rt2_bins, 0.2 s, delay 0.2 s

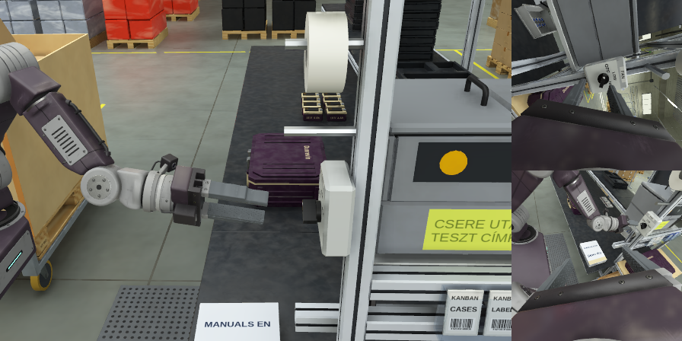R 273 -193 1492, 46 69 -57, 88 -24 41, 110. L 649 25 1355, 99 -2 -16, 13 -46 88, 50. Camera 677 -662 1773, -4 89 -45, 100 4 -2

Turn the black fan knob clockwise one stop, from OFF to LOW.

0 128 128 128 128 128 128 0 128 128 128 128 128 128 139
